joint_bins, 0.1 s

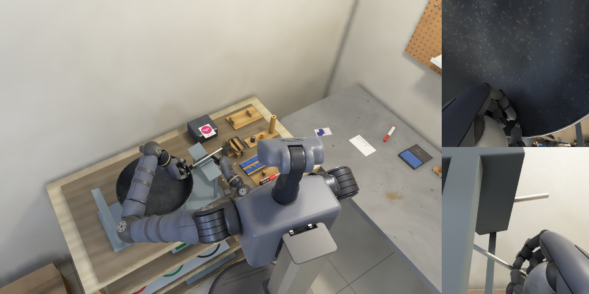R joints 20 12 -66 82 -97 -45 151, 539 88 108, 72 62 -31, 55 -24 80, 0, tips 18 40 106, 19 55 107, 7 45 63, -11 43 56, -22 42 51. L joints 38 51 -34 103 92 -94 164, 483 204 179, 27 -83 -49, 57 -27 77, 4, tips 17 -33 106, 18 -61 108, 6 -43 74, -10 -40 66, -22 -39 60. Torso joints 729. Base. Camera -417 386 1478, 58 -22 -78, -33 -94 2

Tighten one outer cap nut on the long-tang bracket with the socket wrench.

128 128 128 128 128 128 128 0 128 128 128 128 128 128 128 128 128 128 128 128 128 128 128 128 128 128 128 128 128 128 10 128 128 128 127 127 128 128 128 128 128 128 128 128 128 128 128 128 128 128
